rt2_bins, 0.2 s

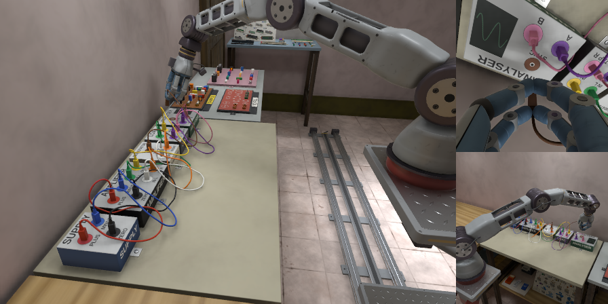R 978 -384 141, 34 19 -92, -49 87 0, 0, tips 19 -3 146, 18 6 146, -18 8 147, -18 -7 147. Base. Camera 659 655 514, 9 -86 -49, -99 -11 2

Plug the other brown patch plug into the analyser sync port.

0 125 127 125 128 128 128 255 128 128 128 128 128 128 128 128 128 128 128 128 128 128 128
